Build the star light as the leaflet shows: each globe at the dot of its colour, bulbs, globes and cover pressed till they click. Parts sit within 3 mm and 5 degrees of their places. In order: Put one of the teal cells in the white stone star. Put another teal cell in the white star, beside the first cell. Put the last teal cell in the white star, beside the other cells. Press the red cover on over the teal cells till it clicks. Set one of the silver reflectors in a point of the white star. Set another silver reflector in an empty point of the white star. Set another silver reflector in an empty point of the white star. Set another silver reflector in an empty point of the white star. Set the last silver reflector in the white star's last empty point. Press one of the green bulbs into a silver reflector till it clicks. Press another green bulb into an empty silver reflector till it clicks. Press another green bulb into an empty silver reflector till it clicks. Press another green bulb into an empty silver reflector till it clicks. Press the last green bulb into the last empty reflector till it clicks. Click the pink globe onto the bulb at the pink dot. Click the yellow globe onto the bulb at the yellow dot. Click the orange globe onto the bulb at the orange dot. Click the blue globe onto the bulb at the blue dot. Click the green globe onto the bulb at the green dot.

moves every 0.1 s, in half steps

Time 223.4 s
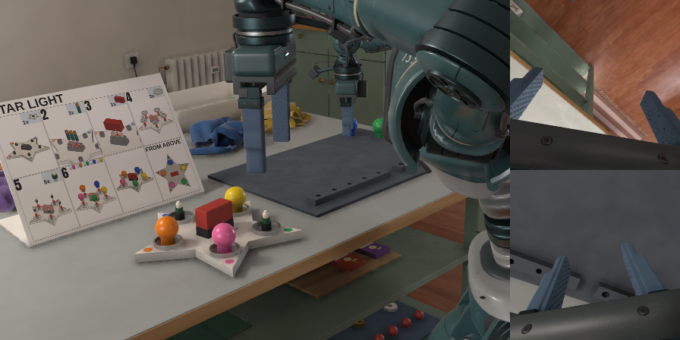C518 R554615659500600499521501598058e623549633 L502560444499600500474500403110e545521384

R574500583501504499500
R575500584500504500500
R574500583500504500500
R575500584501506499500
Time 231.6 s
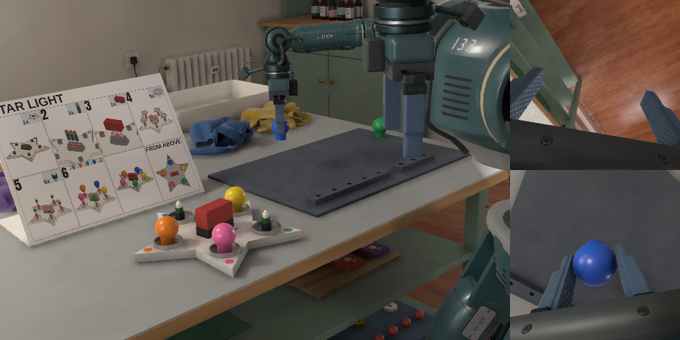C518 R509612653500600492503508600042e584557665 L542560452499600500501500400110e599521404

R434500409496500502500
R436500407497500500500
R436500407497500500500
R434500409497500500500e420512466
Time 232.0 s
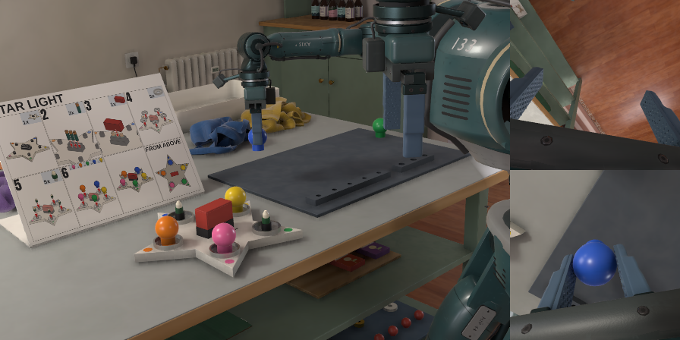C518 R496612634500599489503511599042e567562661 L542560452499600500501500400110e599521404

R436500410497500500500
R436498410497500500500
R436500407496500502500
R434500409
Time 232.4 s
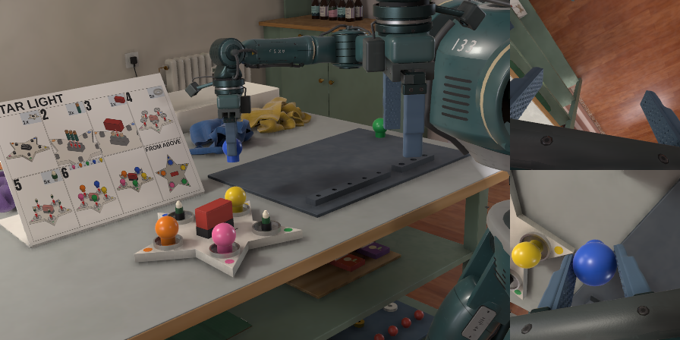C518 R482612614500599487503513599042e550564651 L542560452499600500501500400110e599521405

R436500410497500500500
R437500408497500500500
R436500407
R437502411497500503500
